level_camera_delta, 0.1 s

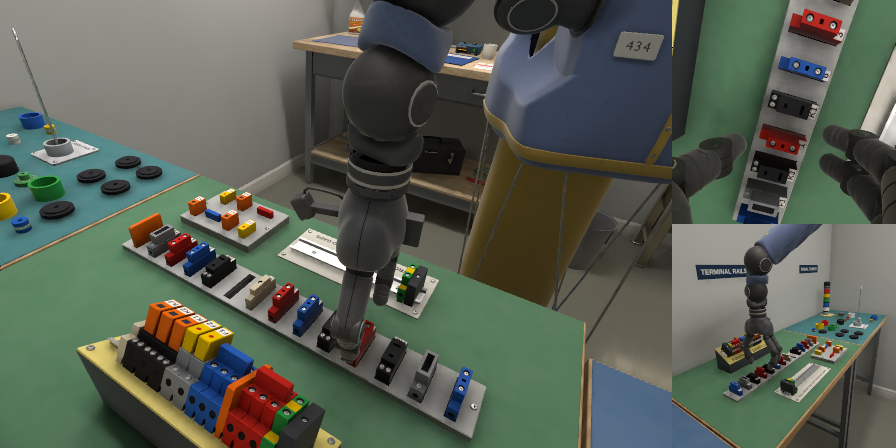R 49 346 315, 0 100 -1, 31 1 95, 72, tips 0 -48 177, 15 46 178, -15 46 178. Camera 418, 3 56 83, 100 -5 0

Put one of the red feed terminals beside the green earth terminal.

R499505500500500500501t500500500i500500500m500500501
